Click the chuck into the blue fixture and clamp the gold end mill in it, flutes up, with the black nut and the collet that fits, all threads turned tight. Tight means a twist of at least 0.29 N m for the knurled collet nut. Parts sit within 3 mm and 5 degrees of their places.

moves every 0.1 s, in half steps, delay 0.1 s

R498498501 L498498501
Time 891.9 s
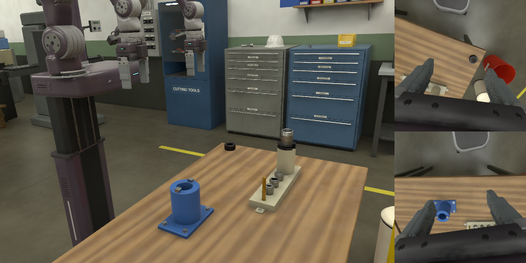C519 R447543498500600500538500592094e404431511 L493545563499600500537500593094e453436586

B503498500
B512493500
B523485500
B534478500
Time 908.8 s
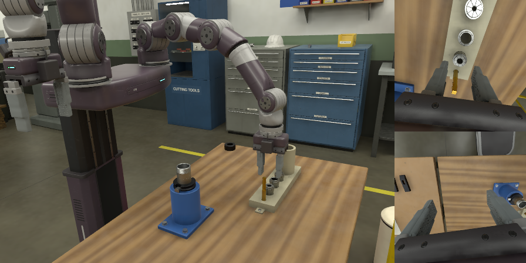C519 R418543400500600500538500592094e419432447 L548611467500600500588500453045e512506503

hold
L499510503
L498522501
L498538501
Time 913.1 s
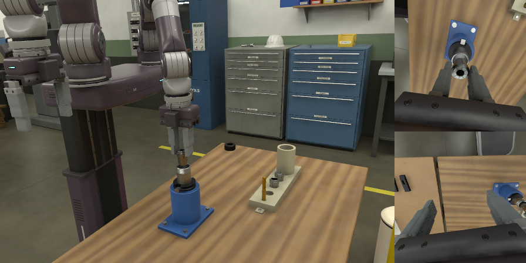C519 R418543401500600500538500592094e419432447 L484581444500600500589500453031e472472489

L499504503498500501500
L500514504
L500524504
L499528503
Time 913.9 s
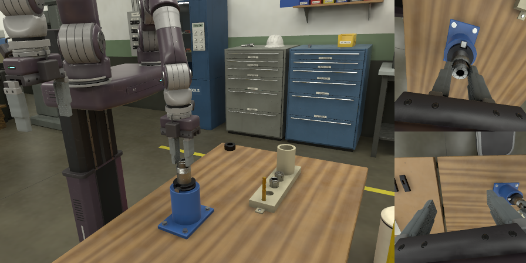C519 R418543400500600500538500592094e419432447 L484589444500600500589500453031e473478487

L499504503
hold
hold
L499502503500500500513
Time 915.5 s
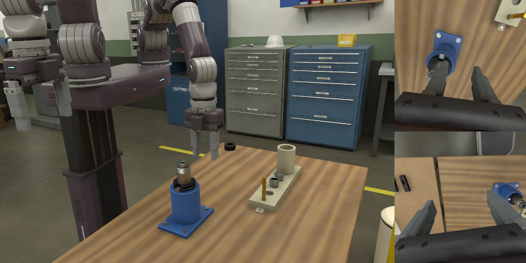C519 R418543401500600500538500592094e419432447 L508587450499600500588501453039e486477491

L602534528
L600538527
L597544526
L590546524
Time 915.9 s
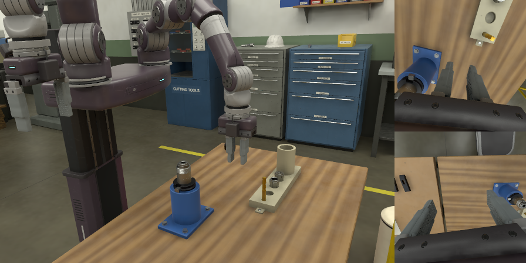C519 R418543401500600500538500592094e419432447 L527595454498600500588501453027e499488495

L581548523
L565540519
L541526513
L522514507
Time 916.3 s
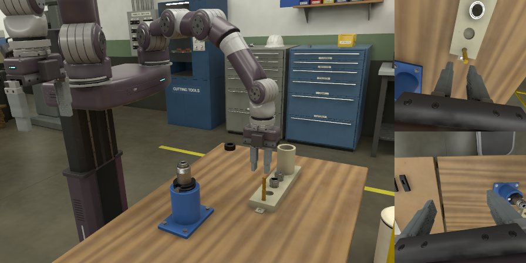C519 R418543401500600500538500592094e419432447 L541603458499600500589501453027e507501498

L506504504
hold
hold
hold
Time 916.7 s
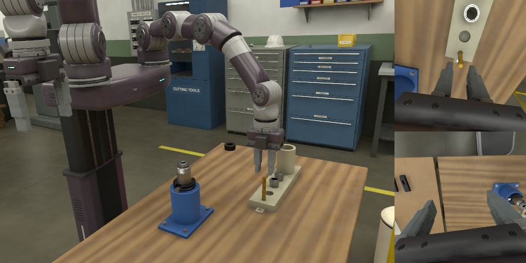C519 R418543401500600500538500592094e419432447 L542604458499600500588500453027e507502498

L501512502499500498500
L499526503
L499536503
L499542503
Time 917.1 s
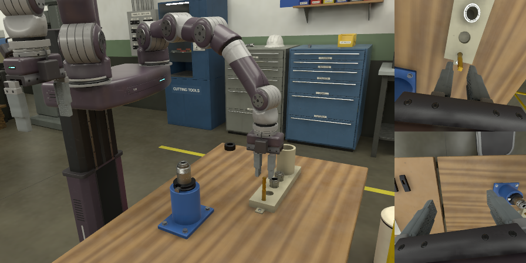C519 R418543401500600500538500592094e419432447 L542611458500600500588500453027e507507498

L499540503
L499530503
L498514501499500498500
hold
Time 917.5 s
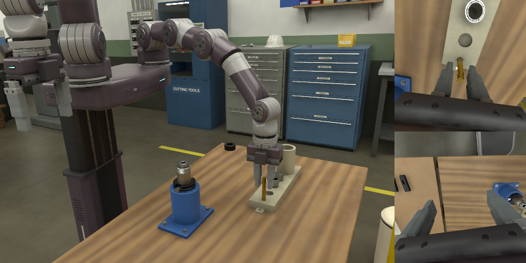C519 R418543401500600500538500592094e419432447 L542616458500600500588500453027e507514498

L499498503
L499498503500500500472
hold
hold
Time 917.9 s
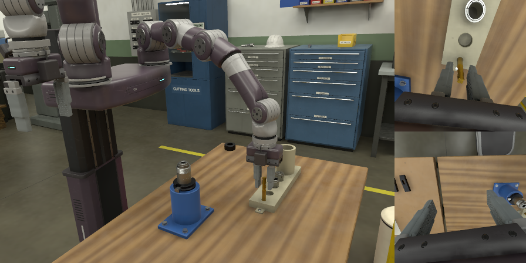C519 R418543401500600500538500592094e419432447 L542616458500600500588500453011e507514498

hold
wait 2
L499486503
L499472503
L496448501
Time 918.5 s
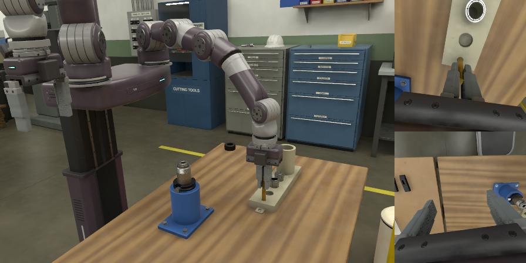C519 R418543401500600500538500592094e419432447 L542614458500600500588499453010e507511498

L489430500
L469422497
L445422490
L431424485
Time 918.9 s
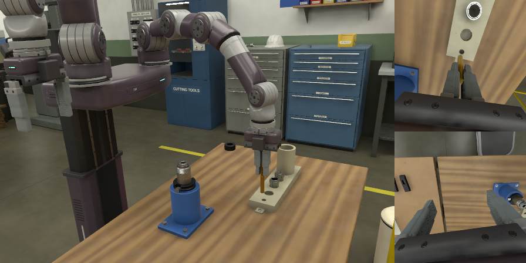C519 R418543401500600500538500592094e419432447 L538600457501600499588499453010e503493496

L424428484
L417432484
L415434485
L413438483
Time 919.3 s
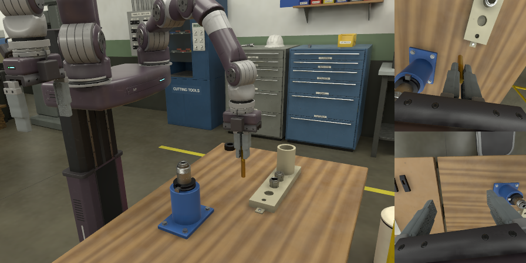C519 R418543400500600500538500592094e419432447 L521586452501600499588499453010e492477495

L412440481
L410444482
L410448482
L409454480
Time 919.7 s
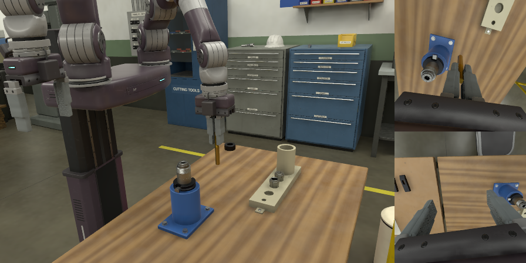C519 R418543401500600500538500592094e419432447 L500572448501600500589499453010e480467495

L415464483
L431478487
L450490491
L473506495
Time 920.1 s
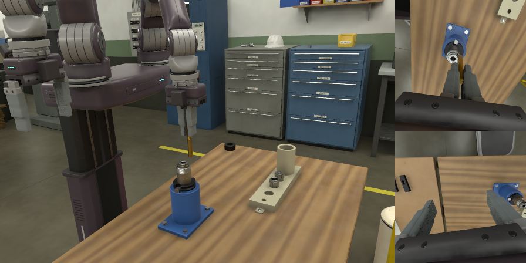C519 R418543401500600500538500592094e419432447 L486567444501600500588499453010e471463494

L491516499
L498512501
hold
hold
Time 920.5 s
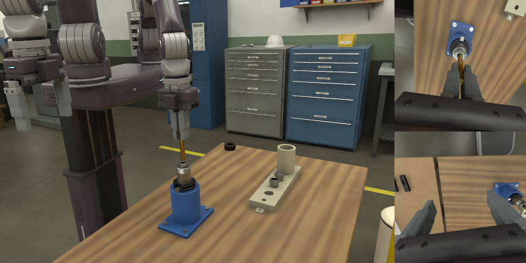C519 R418543401500600500538500592094e419432447 L484570443501600500588499453010e471465493

hold
L498502505
L498506505499500503500
L497510503
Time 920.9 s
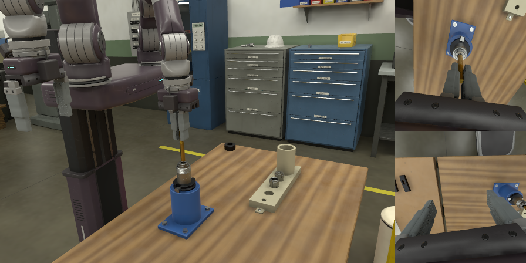C519 R418543401500600500538500592094e419432447 L484571444500600500588500453010e471465493

L499514503
L499520503
L499526503
L499530503
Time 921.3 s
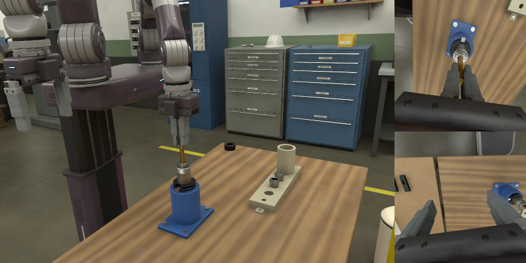C519 R418543401500600500538500592094e419432447 L484575444500600500588500453010e472468491

L499530503
L499524503
L499516503
L499508503
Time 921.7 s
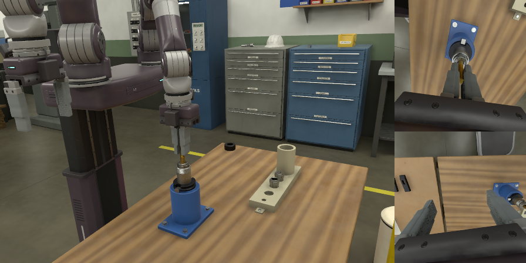C519 R418543401500600500538500592094e419432447 L484581444500600500588500453010e472472489

hold
hold
L499498503500500500514
hold
hold
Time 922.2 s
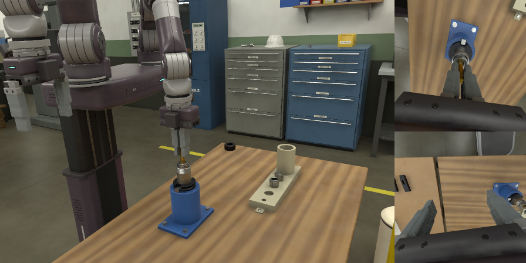C519 R418543401500600500538500592094e419432447 L484581444500600500588500453024e472472489

hold
L500492504
L500480504
L500462504
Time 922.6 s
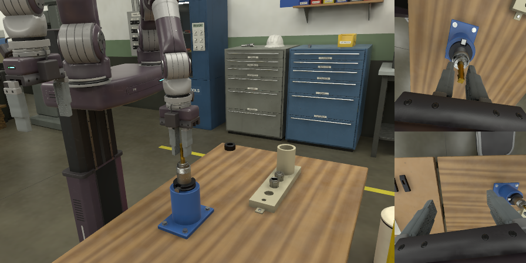C519 R418543401500600500538500592094e419432447 L484580444500600500588500453024e472471490

L500442506
L504444518500498500500
L509466537500494500500
L518494560500486500500
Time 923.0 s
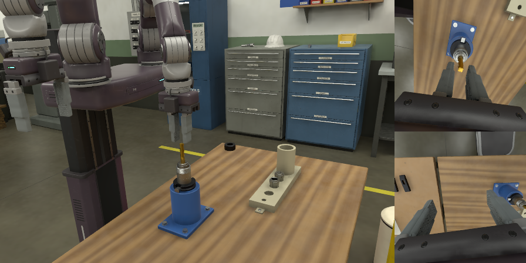C519 R418543401500600500538500592094e419432447 L484570446500600499589500454024e472462495

L527518578500476500500
Re499502498 L530530591500470500500e527484520
L530534598502468499500e531488520
L532536597502468499500e534496522
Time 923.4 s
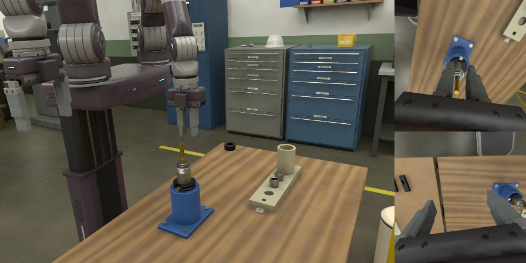C519 R418543401500600500538500592094e419433447 L490574463500600499596500472024e477458501

L532536599500468500500e537502525
L531534600500468500500e541504525
L530534598502468499500e545510524
L531536600502466499540e550516526
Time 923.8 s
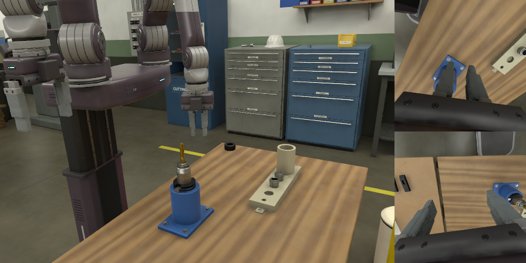C519 R418543401500600500538500592094e419433447 L497582485500600499600500496024e486459506

L532536599500464500540e554522529
Re500498496 L532536599500464500528e552524543
Re500494496 L532536599500466500500e542530561
Re501496497 L531536601500466500500e532534575
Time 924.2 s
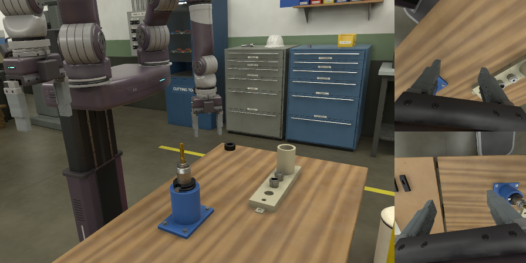C519 R418543401500600500538500592094e419432447 L505591508500600500597500526070e497465516

Re500498500 L530538604500464500500e528538581
Re500498500 L529538602500464500500e529536579
Re500498500 L529536600499466498500e530536576
Re500498500 L531536601499468498500e532534575
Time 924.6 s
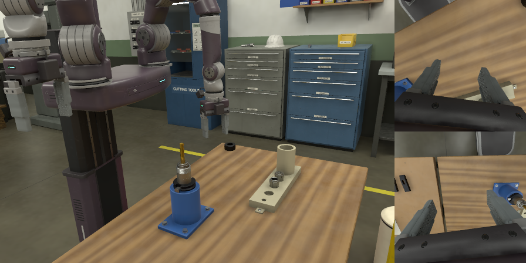C519 R418543401500600500538500592094e419432446 L511598527500600500588501548070e501473535

Re500498500 L531538601500468500500e537536576
L529540602500468500500
L529538600499470498500
L531538601501472497500e544536579
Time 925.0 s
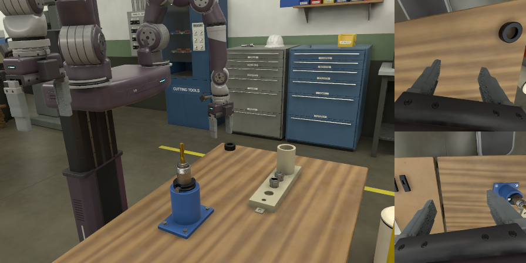C519 R418543401500600500538500592094e419432446 L517606548500600499574501567070e505481552

Re501496497 L529538602502472499500e547536581
L530536598500472500500e544536579
Re500498500 L526534588499474498500e532534574
L521526569501480497500e516528556
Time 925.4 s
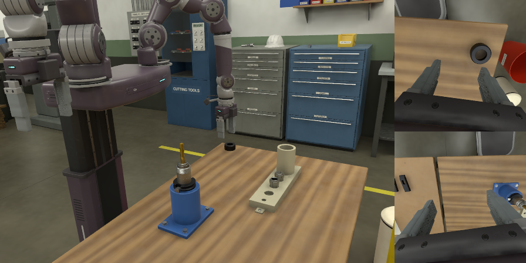C519 R418543401500600500538500592094e419432446 L524614569499600499558501581070e512489569

L514516548501486497500
L506508528502492499500
hold
L501500502
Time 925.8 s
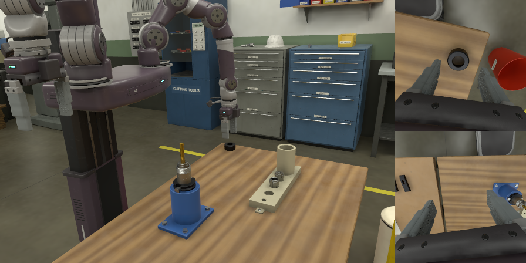C519 R418543401500600500538500592094e419432446 L527617578500600499550500586070e514492574

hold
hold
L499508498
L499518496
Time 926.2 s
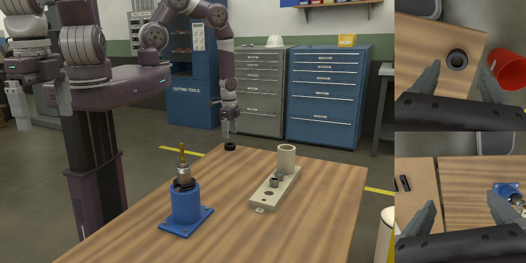C519 R418543401500600500538500592094e419432446 L527618577500600500550500586070e515492574

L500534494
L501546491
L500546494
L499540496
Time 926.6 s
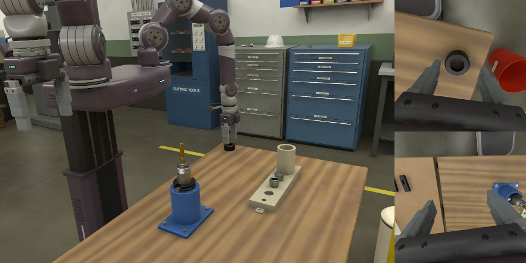C519 R418543401500600500538500592094e419432446 L527626576500600500550500586070e517501573

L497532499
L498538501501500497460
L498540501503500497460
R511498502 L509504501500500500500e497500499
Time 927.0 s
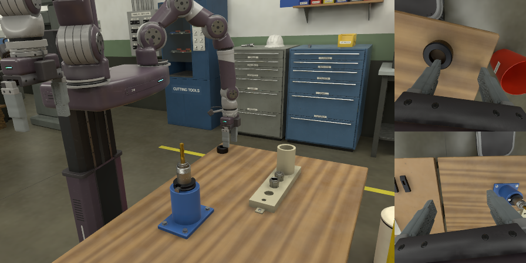C519 R417543401501600500538499592094e419432446 L527627575498600497551503586052e514503573

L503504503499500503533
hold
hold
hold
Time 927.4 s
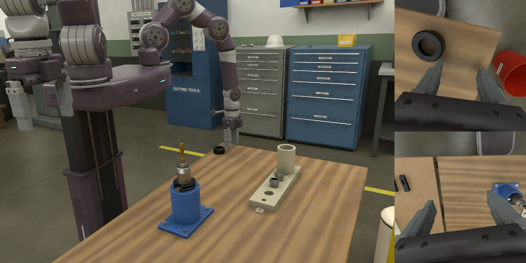C519 R419543401500600500538500592094e419432446 L529628575497600496551505586070e515503573

L496486500
L496478500
L494470496
L484468491502500499500
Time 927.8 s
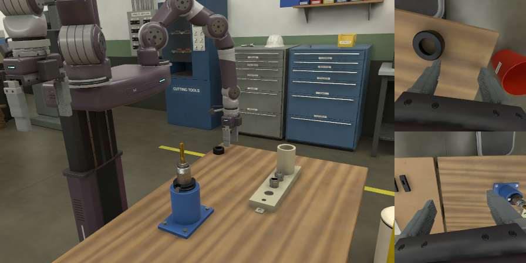C519 R418543401500600500538500592094e419432446 L527624575498600497551504586070e514499572

L464478479504500499500
L450488468503500497500
L444496465502500495500
L450502469503500497500
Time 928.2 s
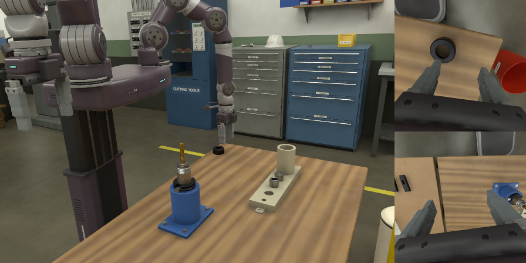C519 R418543401500600500538500592094e419432446 L518621569500600500551500586070e509494567

Re498500501 L467516480e476516481
Re500500500 L482530492500500500500e479532489
L495536498
L498538501
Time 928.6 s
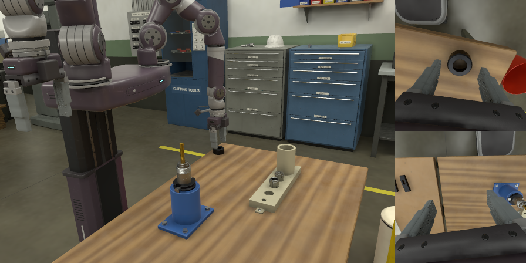C519 R418543401500600500538500592094e419432446 L513625566501600501551499586070e506500564

L501530502
L500522500
L500512500
hold
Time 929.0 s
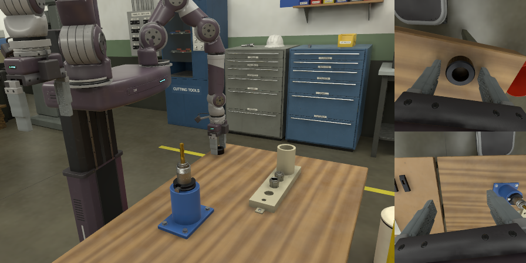C519 R418543401500600500538500592094e419432446 L513632566501600501551499586070e506505564

hold
L498498501500500500460
L500498500500500500460
L500498500500500500460
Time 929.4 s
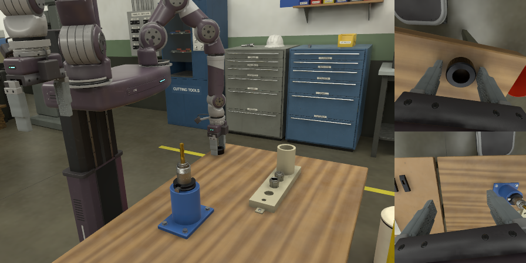C519 R418543401500600500538500592094e419432446 L513632566501600501551499586049e506505564

L498500501500500500490
L498500501500500500490
L498500501500500500490
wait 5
L501500502e514498503
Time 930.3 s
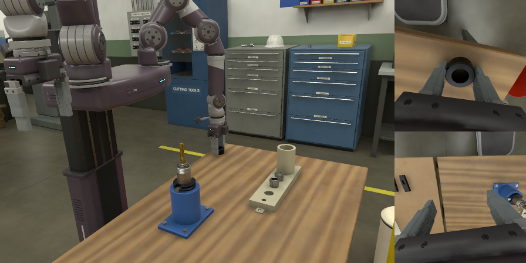C519 R418543401500600500538500592094e419432446 L513632566501600501551499586049e506505564

Re501500497 Le532498505
Re500502500 Le543498506
L500500500e543498506
Re500498496 Le543500506
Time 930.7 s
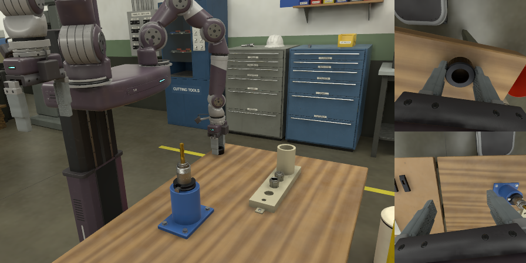C519 R418543401500600500538500592094e419432445 L513632566501600501551499586049e513505565

Re499500498 Le543502506
Re501504502 Le541504506
Le538506505
Re500502504 Le536506506
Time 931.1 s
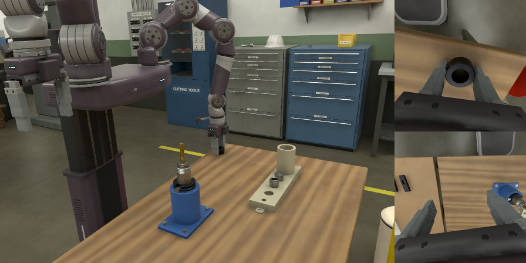C519 R418543401500600500538500592094e419431445 L513632566501600501551499586049e522505567

Le532506505
Le529506504
Re500498496 Le527508505
Le525508504
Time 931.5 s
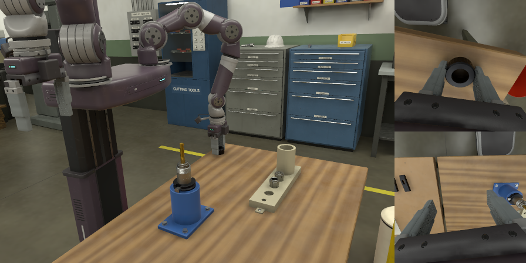C519 R418543401500600500538500592094e419431445 L513632566500600501551499586049e529507568

Le522506502
hold
Le516508503
hold
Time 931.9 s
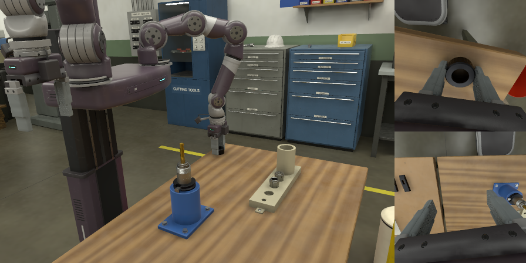C519 R418543401500600500538500592094e419432446 L513632566500600501551499586049e533508568

hold
L503488501
L500474500
L497458493
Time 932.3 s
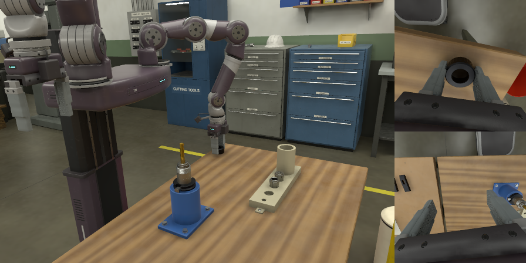C519 R418543401500600500538500592094e419432446 L513628566501600501551499586049e534506568

L495446481500496500500
L489448453500486500500
L482456428498478501500
L477458415497474499500
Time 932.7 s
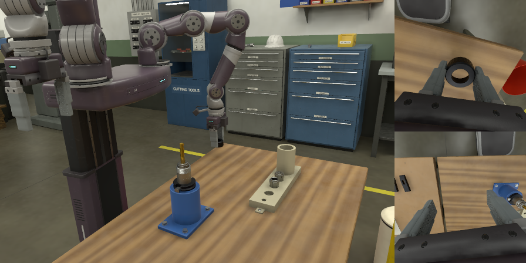C519 R418543401500600500538500592094e419432446 L511619557501600502543498590049e533496555

L474456407497472499500
L473454405498470501500
L473454405498470501500
L473454405496468501500
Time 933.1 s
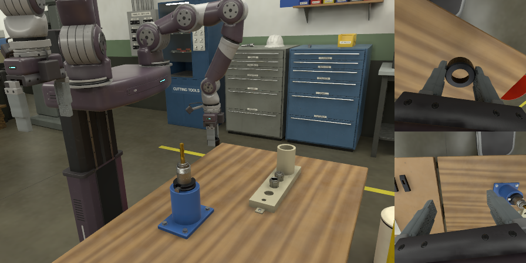C519 R418543401500600500538500592094e419432446 L506609536501600502522497598049e525486526

L473454405496468501500
L476454407498468501500
L477454408498468501500
L477454408496468501500
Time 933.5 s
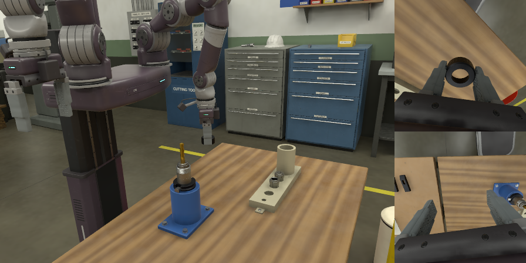C519 R418543400500600500538500592094e419432446 L500598513501600502494498600049e507473508

L477456410496468501500
L483466436499476503500
L490478461499486503500
L497486474498490501500
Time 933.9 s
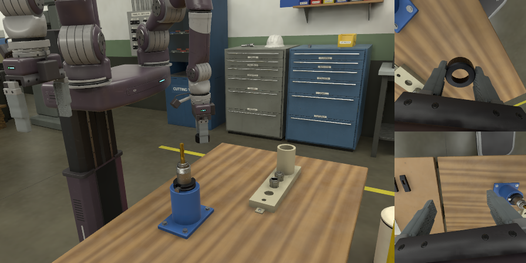C519 R418543400500600500538500592094e419432446 L497592501500600502480498598049e495465503

L497486475499490498500
L495486474500490500500
L490486474498492501500
L490484472498490501500
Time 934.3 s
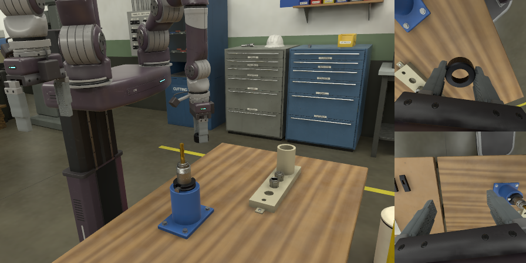C519 R418543401500600500538500592094e419432446 L495590495500600501473499596049e491463501

L488472449500482500500
L482458423502474499500
L478452412502468499500
L474452407498468501500
